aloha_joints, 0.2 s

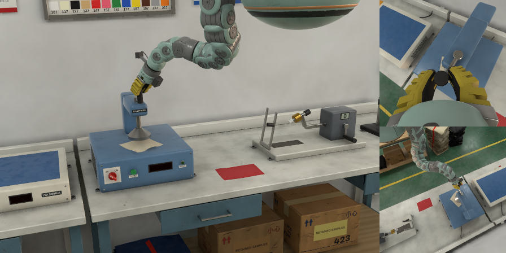R joints 10 0 21 28 -146 23 12, 629 -120 1176, 63 -9 -77, -12 -99 2, 22. Torso joints 972. Camera -294 1224 1520, 45 -85 -29, -89 -46 -3
[0.179, 0.000, 0.361, 0.495, -2.542, 0.402, 0.213, 0.25, 0.972]

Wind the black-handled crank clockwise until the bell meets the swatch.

[0.180, 0.000, 0.361, 0.495, -2.542, 0.402, 0.213, 0.00, 0.972]
